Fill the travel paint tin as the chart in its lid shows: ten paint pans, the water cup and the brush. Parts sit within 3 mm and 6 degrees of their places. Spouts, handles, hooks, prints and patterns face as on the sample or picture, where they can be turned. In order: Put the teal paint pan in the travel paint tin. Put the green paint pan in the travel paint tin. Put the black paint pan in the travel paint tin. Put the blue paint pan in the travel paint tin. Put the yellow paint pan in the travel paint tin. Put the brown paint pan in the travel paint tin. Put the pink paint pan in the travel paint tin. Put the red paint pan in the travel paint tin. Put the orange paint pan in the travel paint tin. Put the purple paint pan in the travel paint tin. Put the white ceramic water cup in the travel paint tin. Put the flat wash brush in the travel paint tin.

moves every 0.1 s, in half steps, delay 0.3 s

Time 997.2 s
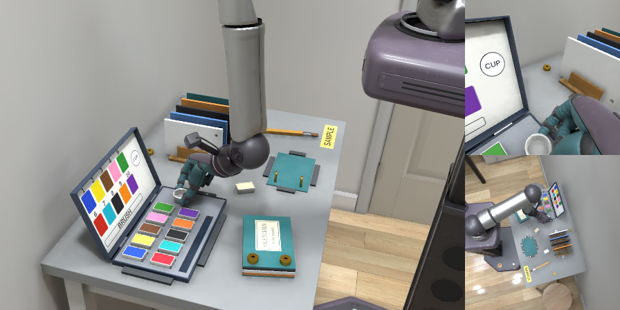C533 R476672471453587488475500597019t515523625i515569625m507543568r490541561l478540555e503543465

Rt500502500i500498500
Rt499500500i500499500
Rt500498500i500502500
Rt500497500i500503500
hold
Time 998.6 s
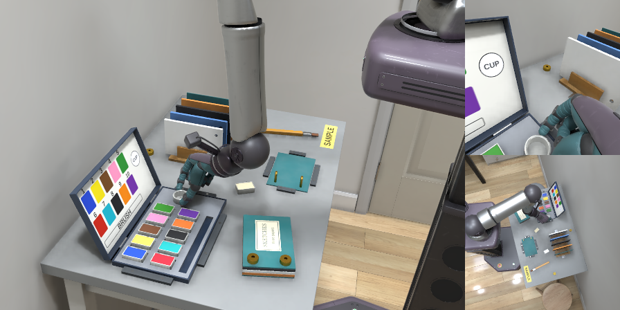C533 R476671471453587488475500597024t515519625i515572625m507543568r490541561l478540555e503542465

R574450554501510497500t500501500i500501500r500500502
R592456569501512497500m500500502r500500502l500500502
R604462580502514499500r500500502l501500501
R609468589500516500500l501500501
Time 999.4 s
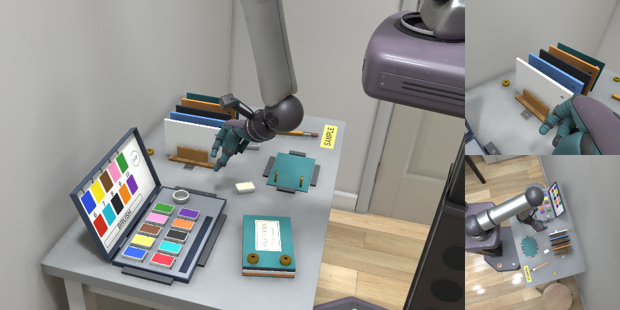C533 R497657488453588493485500599024t515520624i515574625m507543574r490541565l479540559e504530475

R587496618501514497500e522512580
R583500620500514500500l501500500e526518582
R580504622500512500500
R577508622501512502500
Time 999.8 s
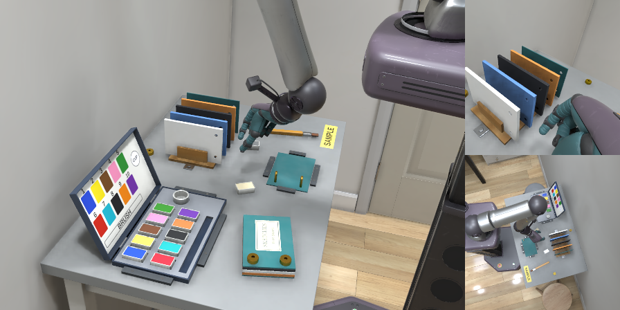C533 R512655505454589497493500600024t515520624i515574625m507543574r490540566l478539559e507531487

R577512622499510503500
R581518620499510503500
R583524616499510503500
R583528611500510504500e553546580
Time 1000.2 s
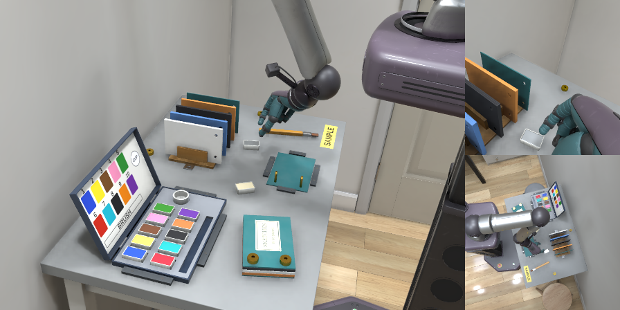C533 R524656524454589500500500600024t515520624i515574625m507543574r490540566l479539559e511533501

R573534596500510504500e551550570
R560538578500508504500
R543542553
R527542530
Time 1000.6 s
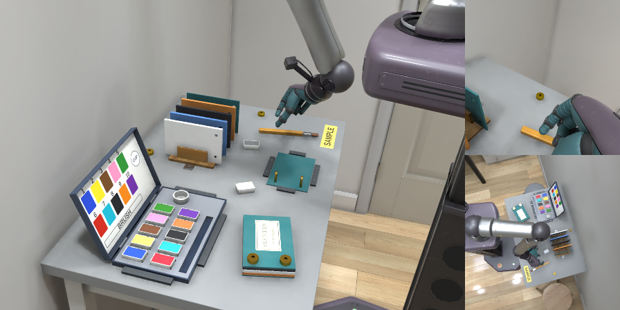C533 R537660543452588502505500600024t515520624i515574625m507543574r490540566l479539559e519539516

R513534513
R505520504
R503510501
hold
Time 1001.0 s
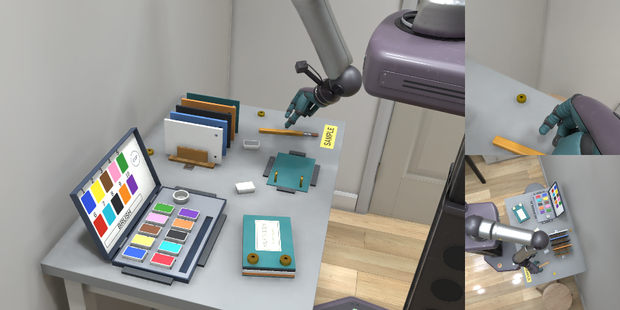C533 R543666552451587503508501600024t515520624i515574625m507543574r490540566l479539559e526547524

hold
hold
hold
hold
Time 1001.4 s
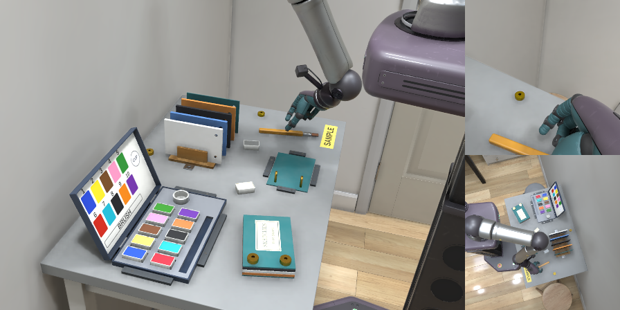C533 R544668552451587504508500600024t515520624i515574625m507543574r490540566l479539559e527549524

R501498497
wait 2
R499512498501502502500t500505500i500495500
R499526498
R499536498
R501536497
R502524499t500508498i501491498m500500499r500500499l500500499
Rt500503500i500497500m499500500r500501500l500500501
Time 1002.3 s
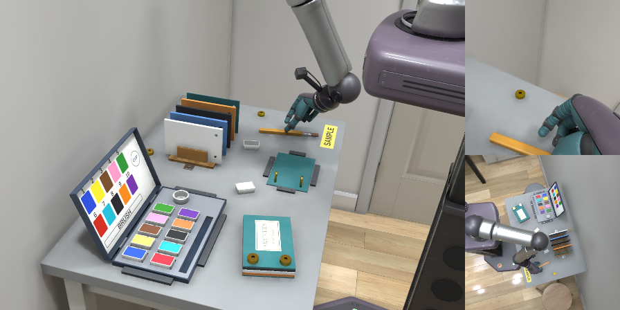C533 R543670552450587504509500600018t515524624i515570625m507543574r490540566l479539559e527551524

Rt500510498i501490498m500500499r500500499l500500499
R502500499t499497501i499503501m500500501r500500501l500500501
Rt500508498i500492498m500500499r500500499l500500499
Rt500495501i499505501m500500501r500500501l500500501
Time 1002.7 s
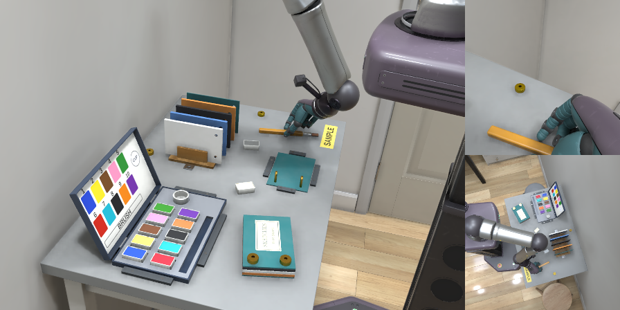C533 R543674552450587504509500600010t516529624i516564625m506543573r490540566l479539559e528555525

Rt500502501i500498501
Rt500497501i500503501
Rt500503499i500497499m500500499r500500498l501500499
Rt500504500i500495500m500501500r500500499l501500500
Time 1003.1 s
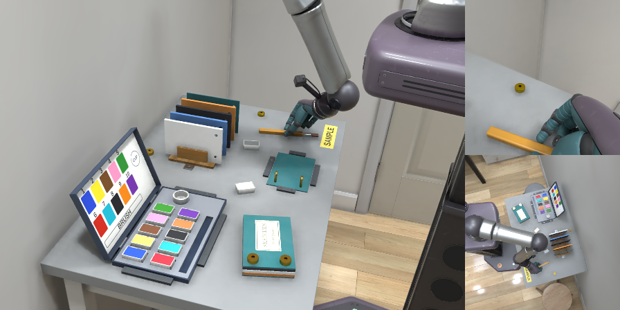C533 R543674552450587504509500600007t515531623i516562624m506543574r490540566l478539559e528555525

Ri500497500r500501500
Ri500498501r500500501
Rt500501499i500498499
Rt500502499i500497499m500500497r500500498l500500498
R502492499t500505499i501494499r500500497
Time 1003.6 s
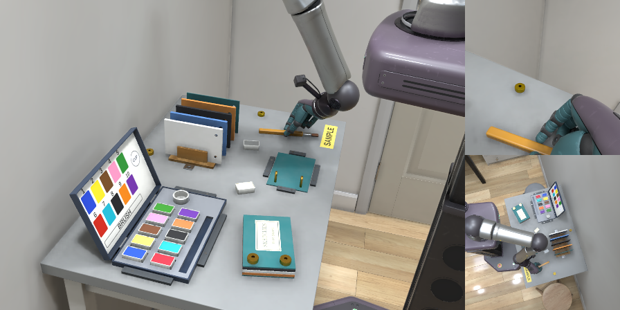C533 R543674552450587504509500600004t515533625i516560626m507544574r490540566l479539560e528555525

R501480497i501495499m500500497r500500497l500500497
R495466491502496499500m500500497r500500497e484472489
R485456479501490497500l500501498e477462481
R472454456501482495500r500501498e465462465
R454452430500472493500i500496499m500500499l500501499e452456447
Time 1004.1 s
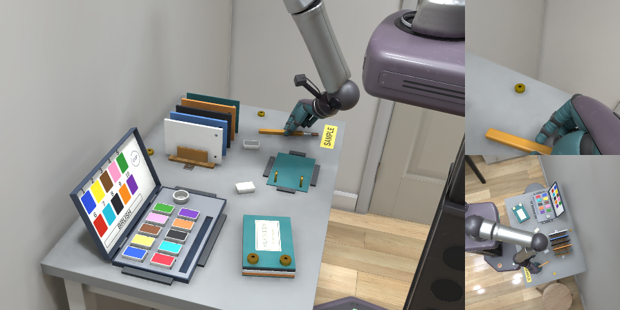C533 R543674552450587504509500600003t515533624i516559626m507544571r490540564l479539558e528554525

R440456408501464490500
R430458390500458488500
R427464381500454488500
R428468375501452490500e444462403
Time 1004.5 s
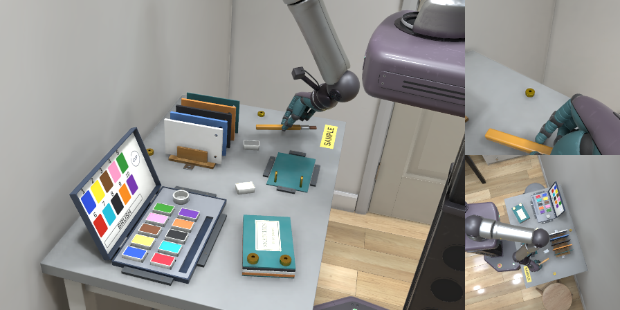C533 R540667547452588501501499600003t515533625i516559626m507544569r490541561l478540556e523548520

R430472372502452492500
R434476369503452493500
R436482368502452496500
R437486367501454497500e469478402
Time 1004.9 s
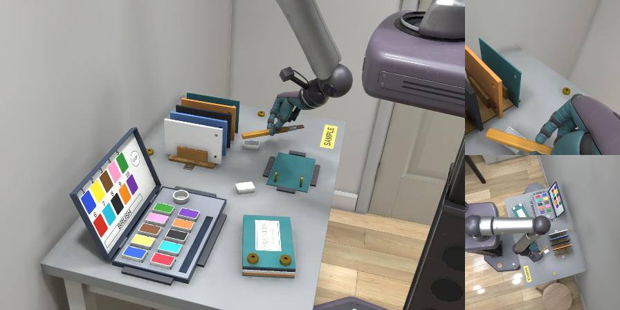C533 R528661528459591491477500597003t515534625i516559626m507544569r490541561l478540555e513541507

R439488366500454500500e475482403
R441492365498454501500e479484403
R442494364497454502500
R442498364497456502500
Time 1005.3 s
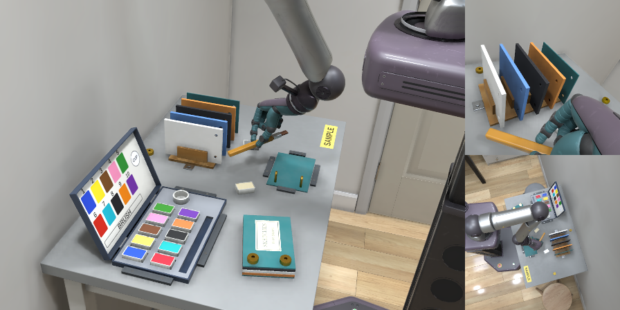C533 R518658507466592482452499588003t515534625i516559626m507544569r490541561l478540555e507537491

R442500364495456503500
R442504364496456505500e495486417
R442508364496456505500e498490422
R443512366495456503500e501492423
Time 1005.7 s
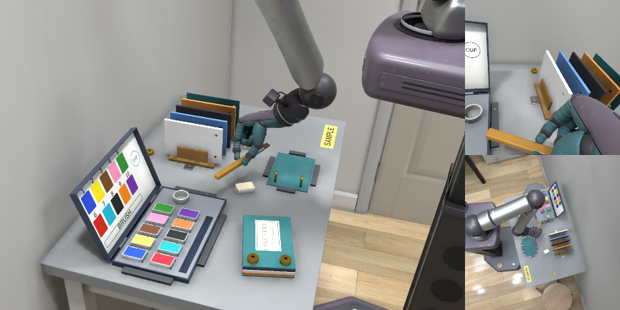C533 R508657485471592473432500573003t515534625i516559626m507544569r490541561l478540555e504534475

R443518366495456503500e502496429
R443522369495456503500e504502432
R446528378495460503500
R454532395497466502500
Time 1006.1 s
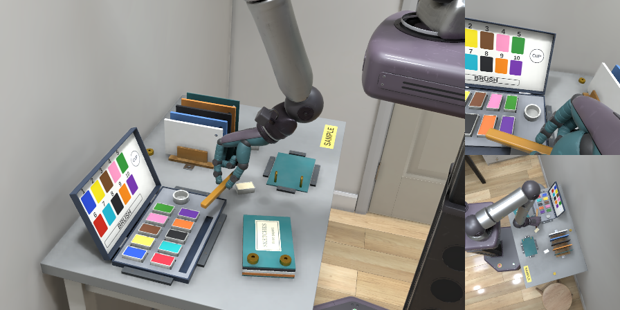C533 R498658463477591465416500555003t515534625i516559626m507544569r490541561l478540555e503532463

R465536421497474502500
R478540448498484501500
R490538471498490501500
R497534488
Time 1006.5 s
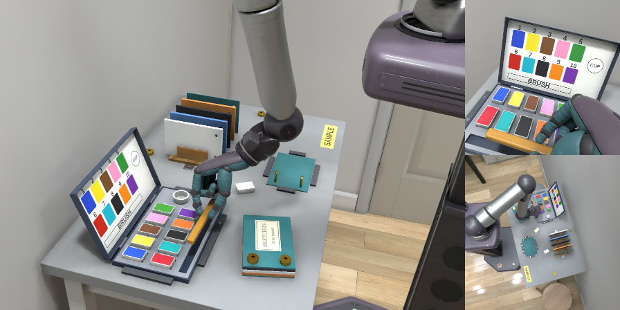C533 R490662442485590458406500535003t515534625i516559626m507544569r490541561l478540555e504533453

R501524497
Rt502505499
hold
hold
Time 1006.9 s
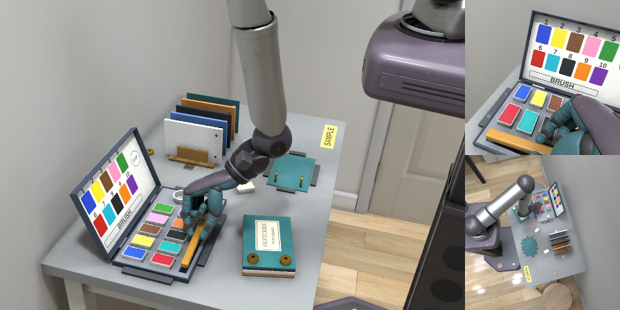C533 R487669435488589456404500527003t515534625i516559626m507544569r490541561l478540555e504539450

hold
hold
hold
hold
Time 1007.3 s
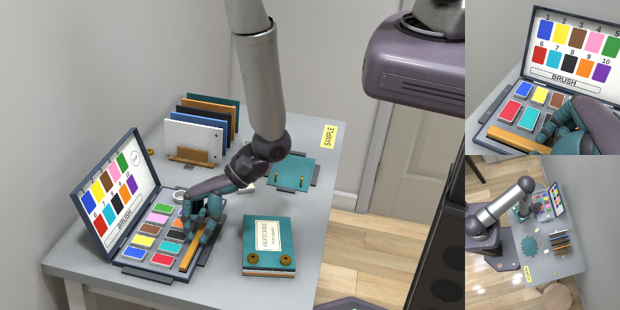C533 R487670435488589456404500527003t516534625i516559626m507544569r490541561l478540555e504541451

R504498502
Rt500505499
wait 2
R501500502499498498500
R498500501499496498500
R498502501
R498502501497496499500
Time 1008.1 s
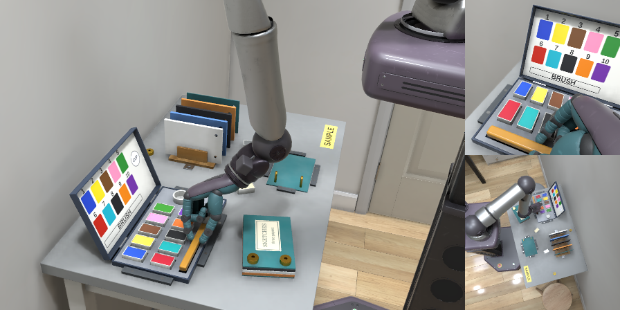C533 R487670436488589456404500527003t516534625i516559626m507544569r490541561l478540555e504541451

R501504502
R501506502
hold
R503504501
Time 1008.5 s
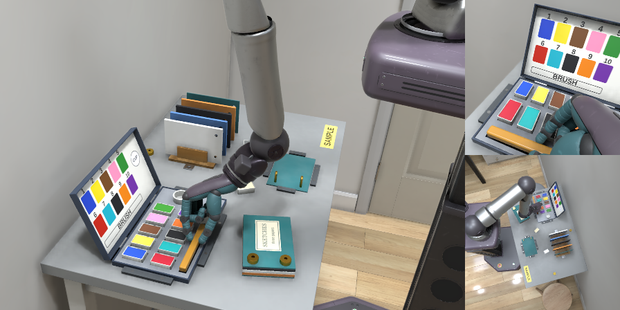C533 R486671436489589456403501525003t516534625i516559626m507544569r490541561l478540555e503541451

hold
R503500501t499505498
hold
hold
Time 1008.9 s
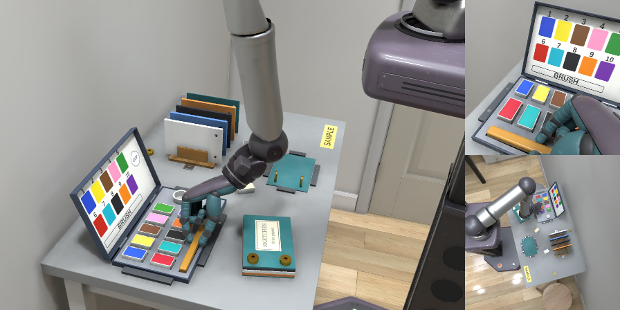C533 R486672436490589455403501524003t516534625i516559626m507544569r490541561l478540555e503542452

Rt500502499i500498499
Rt501500500i500501500
Rt501498500i500502500
Rt500496500i499503500
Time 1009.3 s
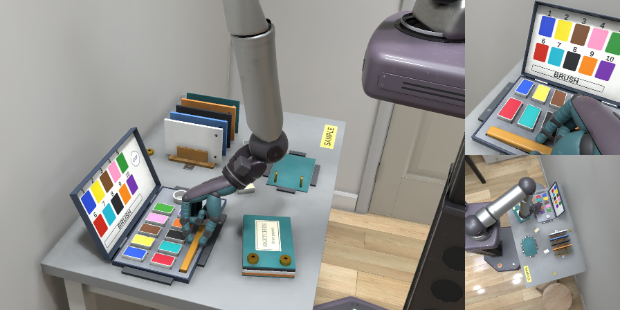C533 R486672436490589455403501525003t515534624i516559626m507544569r490541561l478540555e503542452

hold
Ri500502500
R503496501t500498501
R503490501t500500501i500501500m500500501r500500501l500500501
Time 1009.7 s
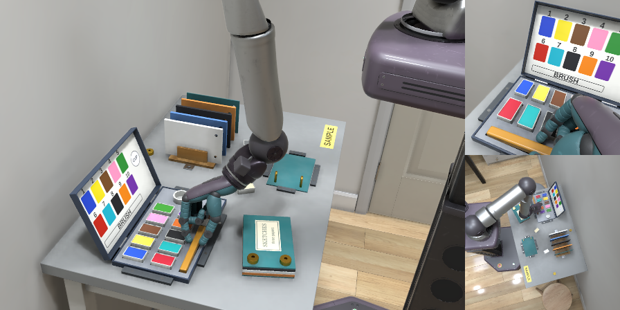C533 R486672436490589455403501524006t516532624i515562626m507544569r490541561l478540555e503542452

R503482501t500501500m500499503r500500502l500499502
R501474502m500499504l501499503
R501468502i500499500r500500502
R503466501m499500502r500500502e504468491
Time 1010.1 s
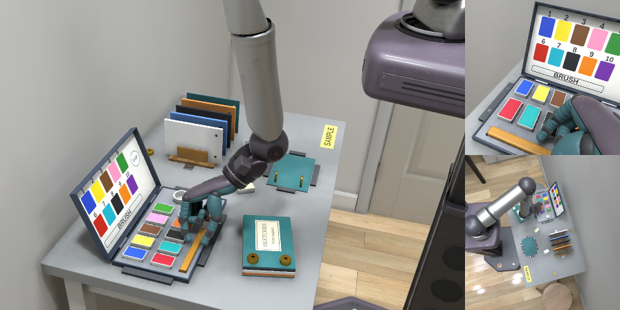C533 R487671436490589455403501524009t516530625i515563626m507544569r490541562l478540556e503541452

R503470501t499500500m499500502r500500502l500500501e504472491
Rl500500501e502480492
R503490501r500499501
Rr500499501
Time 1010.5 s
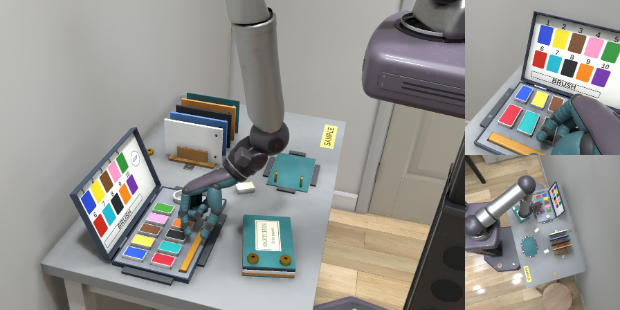C533 R486667436489589455403501525007t516531624i515563626m506543573r490541564l479539558e504537452

hold
hold
R508488502t500489500i499511500
R514474503t500479500i499522500
R525452506
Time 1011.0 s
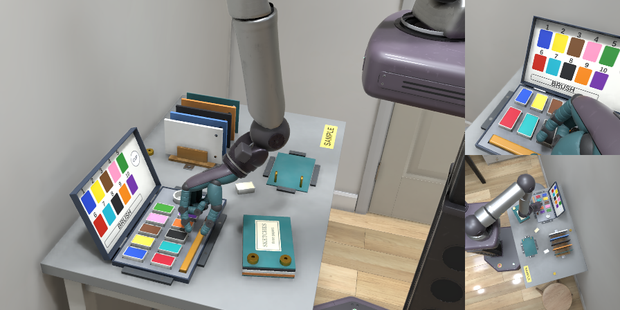C533 R487665436490589455403501525007t515531624i516562626m506543574r490540566l479539559e504535451

R536434509
R547414512
R553402515t500498500
R553402515
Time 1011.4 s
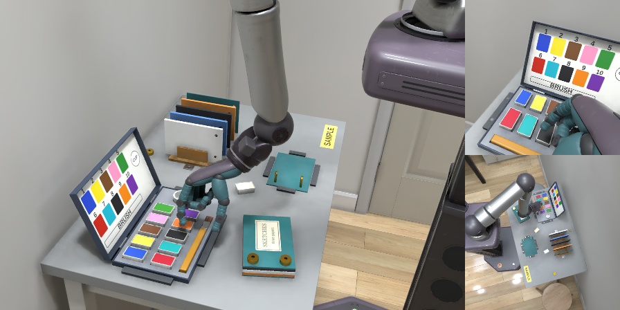C533 R489661436490589455403501525036t515512625i515583626m506543574r490540566l479539559e504532452

R550410514e525418504
R541430510
R530448508
R519468505
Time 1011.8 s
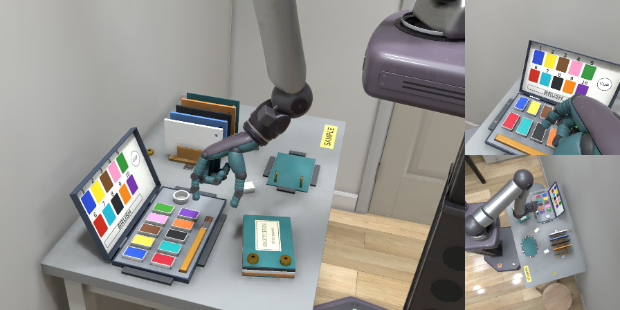C533 R496646438489589455403501525040t515509624i514584626m506543574r490540566l479539559e507519453

hold
hold
hold
hold
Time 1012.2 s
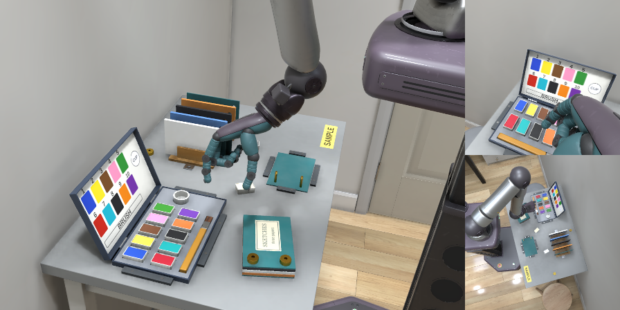C533 R501638439489589455403501525040t515509624i514584626m506543574r490540566l479539559e510510453

hold
hold
hold
hold
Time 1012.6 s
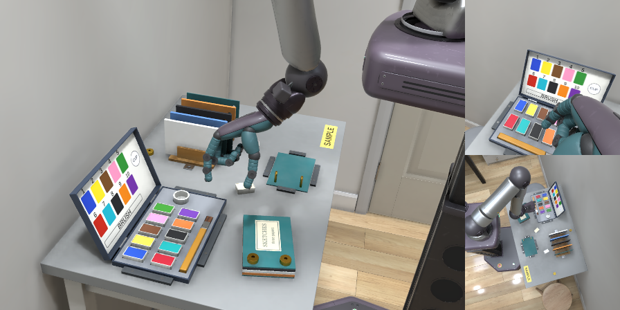C533 R501638439490589455403501525040t515509624i514584626m506543574r490540566l479539559e510509454

hold
hold
hold
hold
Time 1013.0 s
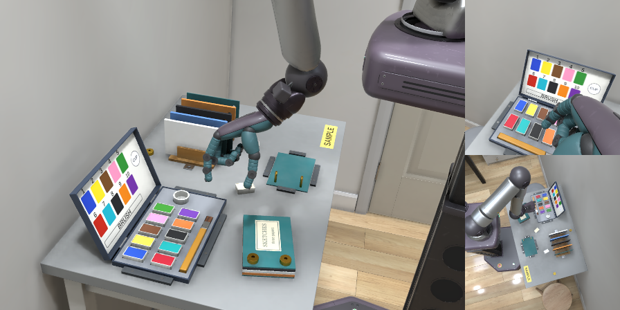C533 R501638440490589455403501525040t515509624i514584626m506543574r490540566l479539559e510509454

done
